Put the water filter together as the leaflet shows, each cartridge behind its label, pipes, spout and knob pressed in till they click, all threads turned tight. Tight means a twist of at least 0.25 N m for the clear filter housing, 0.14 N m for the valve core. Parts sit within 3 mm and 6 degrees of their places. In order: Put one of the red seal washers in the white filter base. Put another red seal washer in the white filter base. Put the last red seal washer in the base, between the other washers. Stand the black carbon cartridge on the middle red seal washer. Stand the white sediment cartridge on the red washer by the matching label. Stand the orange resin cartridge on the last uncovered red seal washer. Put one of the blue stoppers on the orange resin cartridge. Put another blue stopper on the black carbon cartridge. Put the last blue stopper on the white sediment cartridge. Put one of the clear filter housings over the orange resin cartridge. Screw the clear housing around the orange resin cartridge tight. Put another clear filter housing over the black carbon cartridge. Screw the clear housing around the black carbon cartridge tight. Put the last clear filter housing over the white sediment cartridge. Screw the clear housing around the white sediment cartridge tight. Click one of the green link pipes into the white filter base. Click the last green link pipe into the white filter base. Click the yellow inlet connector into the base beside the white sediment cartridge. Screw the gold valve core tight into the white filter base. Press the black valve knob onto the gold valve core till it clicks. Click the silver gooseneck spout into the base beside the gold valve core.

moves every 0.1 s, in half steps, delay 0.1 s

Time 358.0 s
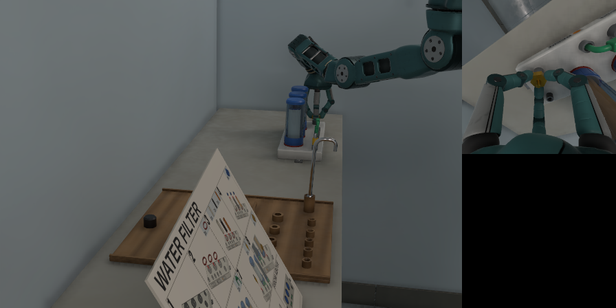C517 R573616733500600500406500466022t500480651i517510652m484509651e588568670

R500500500500468500500t500499500i501501500
R500500500499434502500t500498500i502501500m499501500
R500500500500408500500t500497500i502501500m498501500
R500500500500396500500t500501501i499499501m501500501
R501500498500400500500t500503501i497498501m502499501
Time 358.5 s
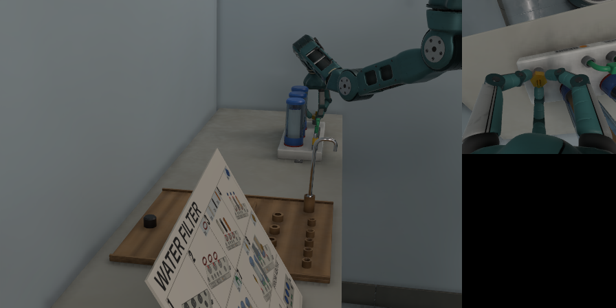C517 R573616733500600500427500431027t500477652i519511652m482511652e591578666

R503500500500414500500t500499500i500500501m501500500
R502500501500448500500t500503498i494497497m505497497
R500500500500484500500t500506497i490494494m509495495
R500500500500528500500t500509496i487493492m513493493
R500500500500566500500t500506497i490494494m510494495
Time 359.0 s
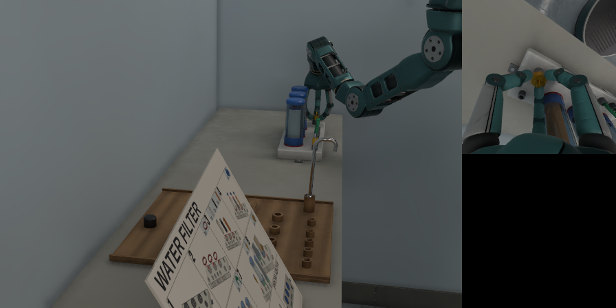C517 R573616733500600500479500402023t500479651i517510652m483510652e596587663

R500498500500592500500t500505498i491495496
R500498500501604498500t500503499i493496497m507496497
R500498500501600498500t500504498i492495496m508495496
R500498500501584498500t500504499i493496497m507496497
R500498500500552500500t500501499i498499499m502499499
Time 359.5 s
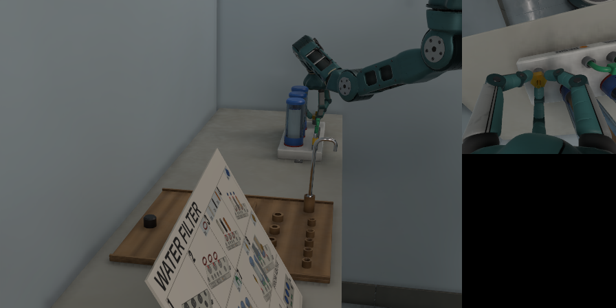C517 R573616733500600500416500446023t500480651i517510652m483510651e590574668

R500498500500516500500t500499500i501500500m499500500
R500498500500472500500t500499500i501501500m499501500
R500500500500434500500t500498500i501501500m499501500
R501502498500408500500t500497500i502501500m498501500
R501500498500396500500t500500501i498499500m501500501
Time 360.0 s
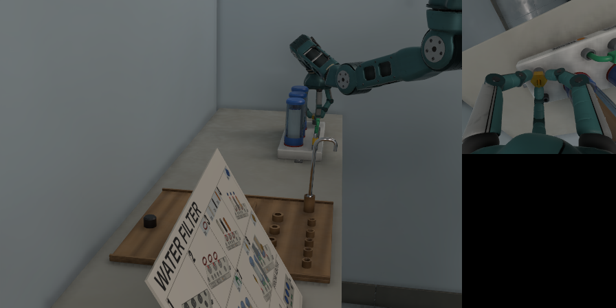C517 R573616733500600500416500445026t500478651i518511652m482510652e589574668

R501500498500400500500m503499501
R500500500500416500500t500502501i497498500
R502500501500448500500t500501500i497498499m502499499
R502500501500484500500t500504498i492495496m507496496
R500502500500528500500t500508496i487493493m512493493
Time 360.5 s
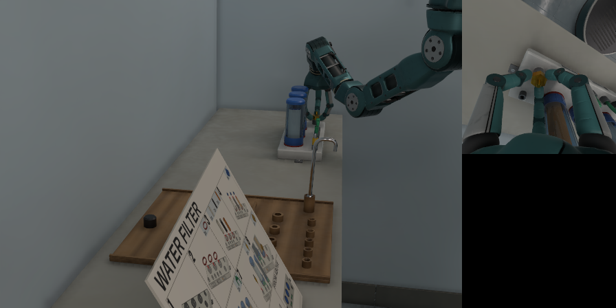C517 R573616733501600500479500402026t500478652i518511653m482510653e596587663

R500500500500566500500t500508496m512493493
R500498500500594500500
R500498500500604500500t500503499i493496497m507496497
R500498500501598498500i492495496m508496496
R500498500501584498500i493496497m506496497
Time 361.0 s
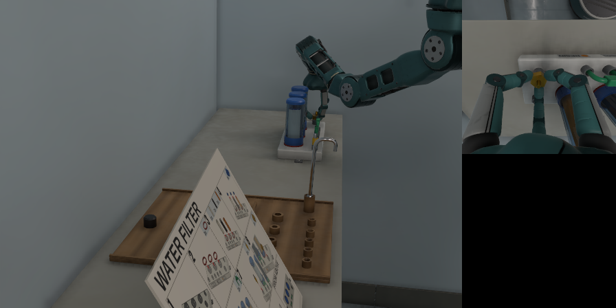C517 R573616733500600499427500432022t500480651i517510651m484510651e591578666

R500498500500554500500t500501499i498499499m502499499
R502498501500518500500t500500499i501500500m499500500
R500498500500472500500t500499500
R500500500500434500500t500498500i501501500m499501500
R501502498500408500500t500497500i502501499m498501499
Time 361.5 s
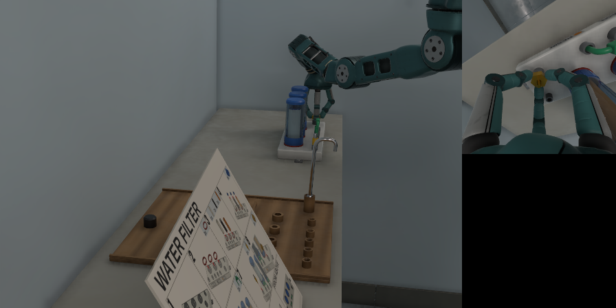C517 R573616733501600500409500458025t500478651i518511652m482510652e589569669

R501500498500396500500t500500502i499499501m501499501
R501500498500400500500i497498501m502499501
R500500500500416500500t500502501i497498501m500500501
R502500501500448500500t500502499i497498499m502499499
R502500501500482500500t500506497i492495495m508496496
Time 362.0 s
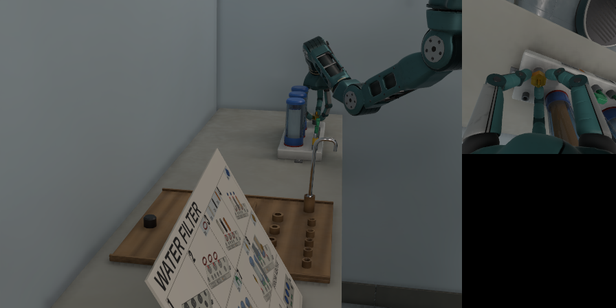C517 R573616733501600500471500404027t500477653i519511653m482511653e595586663

R500502500500528500500t500508496i489493493m512493494
R500500500500566500500t500505497i492495495m509495495
R498500499500592500500t500504498m508495496
R500500500500604500500
R500498500500600500500t500505498i492495496m508495496
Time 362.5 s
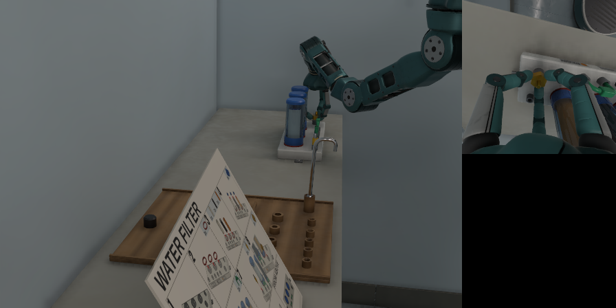C517 R573616733500600500442500418023t500479651i517510652m483510651e592582665

R500498500501584498500i493496497m507496497
R500498500501552498500t500501500i498499499m503499499
R500498500500518500500t500499500i501500500m499500500
R500498500500472500500t500498500i501501500
R500498500500434500500t500498500i501501500m499501500
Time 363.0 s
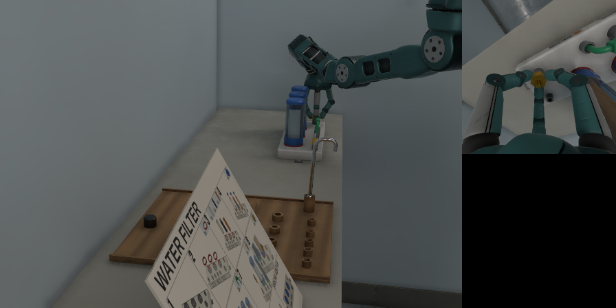C517 R573616733501600500406500466025t500479651i518510652m482510652e588567670

R501502498500408500500t500497500i502501500m498501500
R500502500500396500500t500500502i499499501m501499501
R500500500500400500500t500502501i497498500m503498500
R501498498500416500500t500503500i497498500m503498500
R503500500500448500500t500502499i497498499m502499499
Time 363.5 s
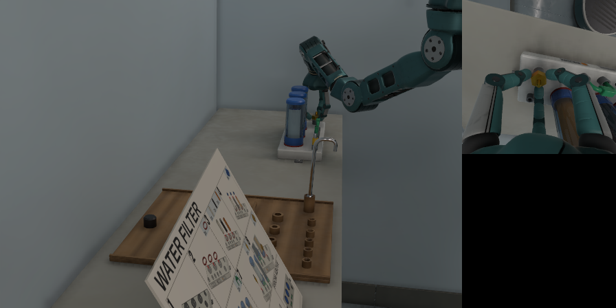C517 R573616733501600500458500409028t500476653i519511653m482510653e594584664

R502500501500484500500t500506497i492495496m507496496
R502500501500528500500t500510496i487493494m512493494
R502500501500566500500i487492493m512493494
R500500500500592500500t500508497i489494495m511494495
R500500500500604500500t500506497i491495495m510494495
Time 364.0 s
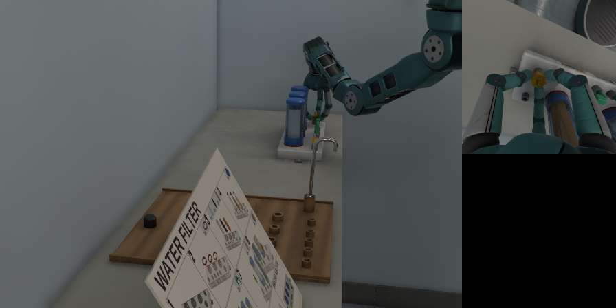C517 R573616733500600500458500409023t500479652i517510652m483510652e594585664

R500498500501598498500t500507497i490494495m511494494
R500498500501584498500t500506498i492495496m509495496
R500498500500554500500t500502500i497498499m503498499
R503498500500518500500t500499500i501500500m499500500
R500498500500472500500t500499500i501501500m499501500
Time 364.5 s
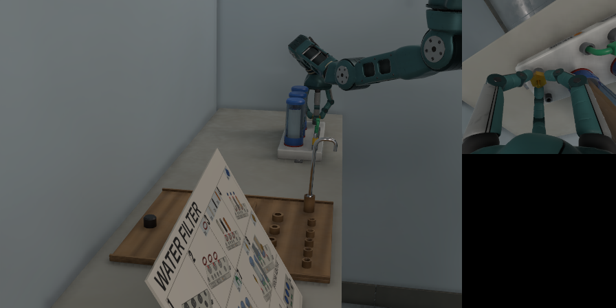C517 R573616733500600500406500465023t500479652i517510652m483510652e588568670

R500500500500434500500t500498500i502501500m499501500
R500502500500408500500t500497500i502501500m498501500
R501500498500396500500t500500501i499500500m501500500
R501500498500400500500t500505499i493496498m506496498
R502500501500416500500t500510497i488493495m512493495
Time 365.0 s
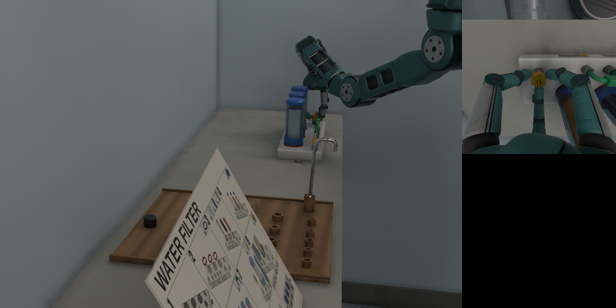C517 R573616733500600500442500418030t500476652i520511653m481511652e592582665

R502500501500448500500t500511495i486492493m514492493
R500500500500482500500t500509496m512493494
R500500500500528500500
R500500500500566500500
R500500500500592500500
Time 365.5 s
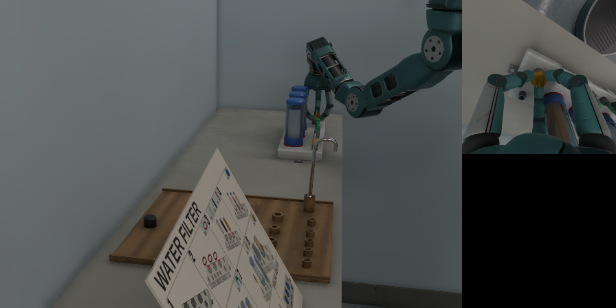C517 R573616733501600500472500404021t500480651i516509652m484509651e595586663

R500500500500604500500
R500500500501600498500
R500498500501584498500
R501498498500550500500
R503498500500518500500
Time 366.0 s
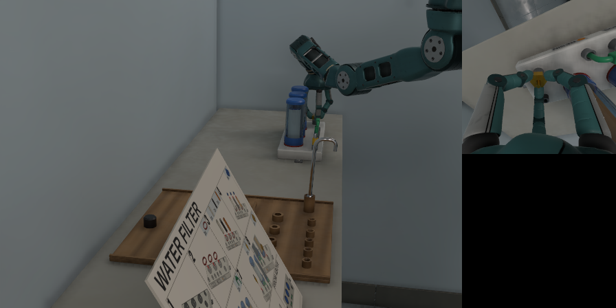C517 R573616733501600500409500458021t500480651i516509651m484509651e589570669

hold
hold
R501498498500502500500t500504498i494497497m506497497
R500498500500498500500t500501500i499500500m501500500
R500500500500468500500t500499500i501500500m499500500
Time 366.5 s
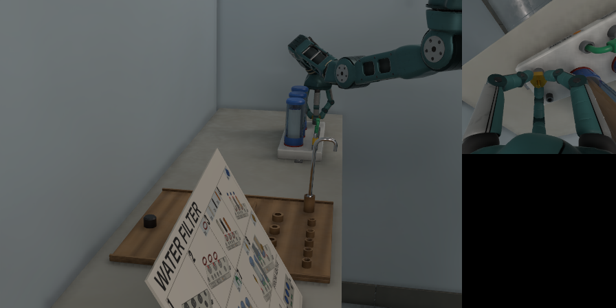C517 R573616733501600500406501466021t500480651i516509651m484509651e588567670

R500500500500434500500t500498500i501501500m499501500
R501500498500408500500t500498500i501501500m498501500
R500500500500396500500t500501500i499499500m501499500
R500500500500400500500t500505499i494496498m506496498
R503500500500416500500t500509497i489493495m511493495
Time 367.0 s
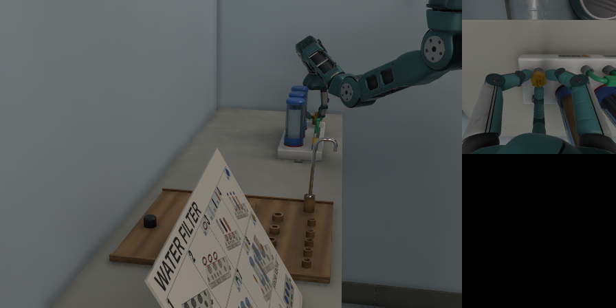C517 R573616733501600500442500418027t500477652i519511652m481511652e592582665

R503500500500448500500t500510496i487492494m512493494
R500500500500482500500
R500500500500528500500
R500500500500566500500
R500500500500592500500i489494494
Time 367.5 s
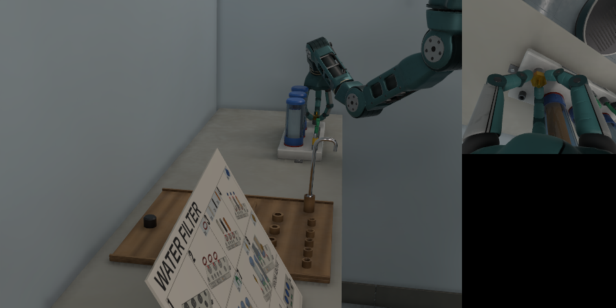C517 R573616733501600500472500404023t500479652i517510652m483510652e595587663

R500500500500604500500
R500500500500600500500
R500500500501584498500t500506497i492495496m509495496
R500500500501552498500t500502499i497498499m503498499
R500500500500516500500t500499500i501500500m499500500
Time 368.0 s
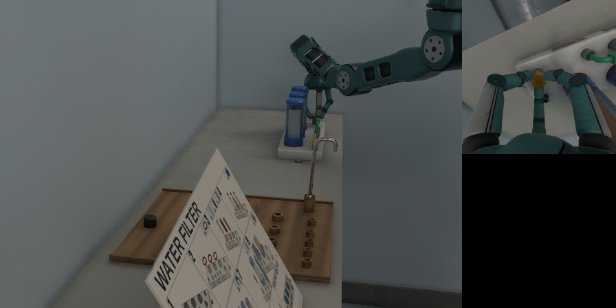C517 R573616733500600500409500458023t500479652i516509652m483510652e589570669

R500500500500472500500t500499500i501501500m499501500
R500500500500434500500t500498500i502501500m498501500
R500500500500408500500t500498500i502501500m498501500
R500500500500396500500t500501500i499499500m501499500
R502500501500402500500t500505498i493496497m507496497
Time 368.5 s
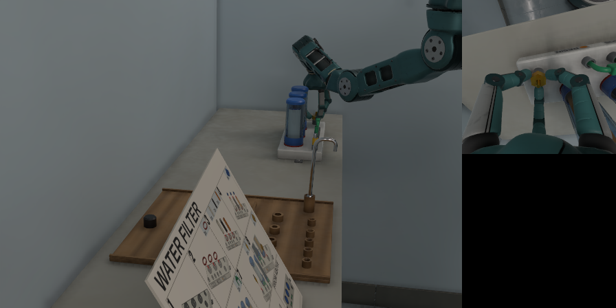C517 R573616733500600500428500431029t500476652i519511652m480511652e591578666

R503500500500416500500t500509497i488493495m511493495
R502500501500448500500t500508497i488493494m511494495
R500500500500484500500
R500500500500528500500
R500500500500566500500
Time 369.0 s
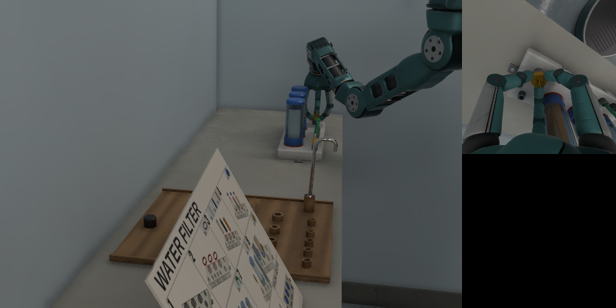C517 R573616733501600500479500402021t500480651i516509651m484509651e596587663

R500500500500592500500
R500500500500604500500i490494495
R500500500500598500500
R500498500501584498500t500505499i492496497m507496497
R501498498501552498500t500502499i497498499m502499499
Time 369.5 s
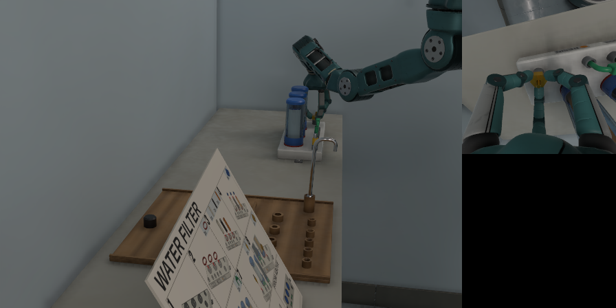C517 R573616733500600500416500445021t500480651i516509651m484509651e590574668

R501500498500516500500t500499500i501500500m499500500
R500500500499472502500
R500500500500434500500t500498500i502501500m499501500
R500500500500408500500t500498500i502501500m498501500
R500500500500396500500t500500501i501501501m498501501
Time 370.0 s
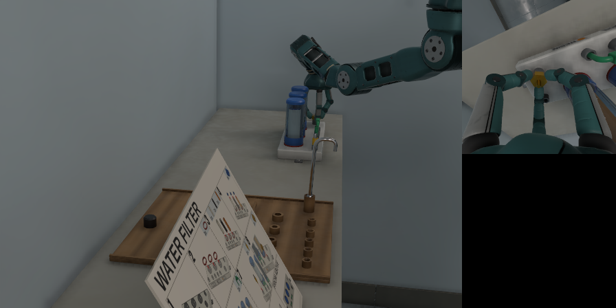C517 R573616733500600500416500445025t500478651i518510652m482510651e590574668

R501500498500402500500t500500501i499499500m501500500
R501500498500416500500t500504499i493496497m506496498
R502500501500448500500t500508496i488493494m511493495
R502500501500484500500t500509496i488493494m511493494
R500500500500528500500i489494495m510494495
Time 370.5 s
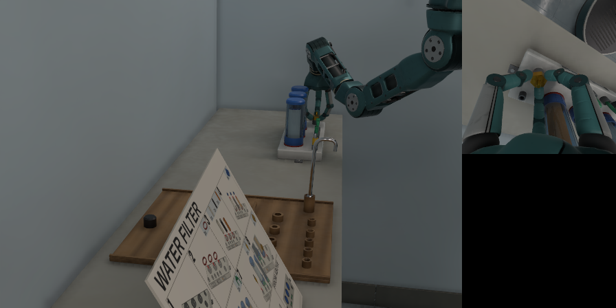C517 R573616733500600500478500402023t500479651i517510651m484509651e596587663

R500500500500566500500t500505498i491495496m508495496
R500500500500592500500t500503499i493496498m506497498
R500500500501604498500
R500500500501600498500t500505499i492496497m508496497
R500500500501584498500t500504499i494496497m507496497
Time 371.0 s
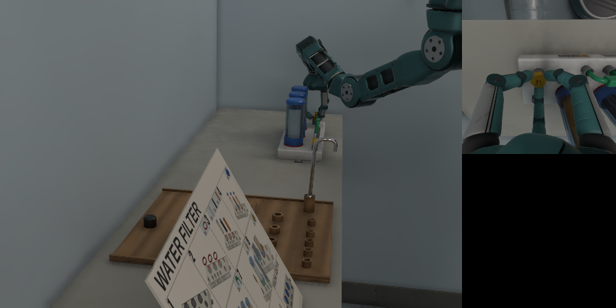C517 R573616733500600500427500432022t500479651i516509652m484509651e591578666

R502500501500552500500t500501499i498499499m502499499
R502500501500516500500t500499500i501500500m499500500
R500500500500472500500t500498500i501501500m499501500
R500500500500434500500t500498500i501501500m498501500
R500500500500408500500t500497500i502501500m498501500
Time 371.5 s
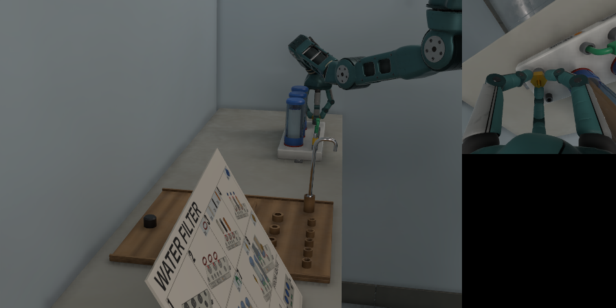C517 R573616733500600500409500458025t500478652i518510652m482510652e589570669

R501500498500396500500t500501501i499499501m501499501
R501500498500400500500t500503501i497498501m503498501
R502500501500416500500i501500500m500500501
R502500501500448500500t500502499i496497498m503498498
R500500500500484500500t500504497i491495495m508496495
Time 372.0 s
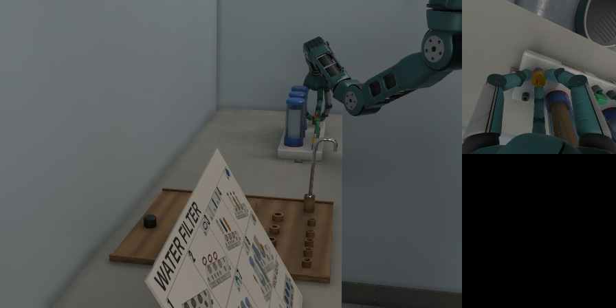C517 R573616733501600500471500404026t500478653i518511653m482510653e595586663

R500500500500528500500t500506497i490494495m510494495
R500500500500566500500t500504498i493496496m507496496
R500500500500592500500
R500500500500604500500i493496497
R500498500501600498500t500504498i492495496m508495496
